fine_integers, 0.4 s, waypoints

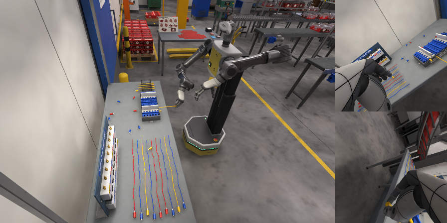R 508 225 60, 50 1 -87, -2 100 0, 0, tips 17 40 134, 17 62 136, 7 47 74, -11 39 68. L 405 540 403, 0 0 -100, -100 0 0, 104, tips 9 10 133, 25 -112 135, 6 -113 135, -11 -113 131. Base. Camera 834 1369 1066, -16 -72 -68, -99 16 5
50801,22525,6013,-230,26228,80,0,1676,3963,13400,1739,6225,13552,725,4695,7353,-1107,3856,6783,40454,53957,40317,22212,-22199,47,10370,876,997,13307,2488,-11245,13485,649,-11258,13531,-1132,-11317,13131,0,0,0

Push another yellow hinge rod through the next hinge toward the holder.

51793,22540,5970,-227,26229,78,2,1863,5596,12827,2001,4642,12947,718,4686,7420,-1109,3849,6782,40451,53985,40307,22210,-22197,34,10370,876,997,13307,2488,-11245,13485,649,-11258,13531,-1132,-11317,13131,-6,0,2
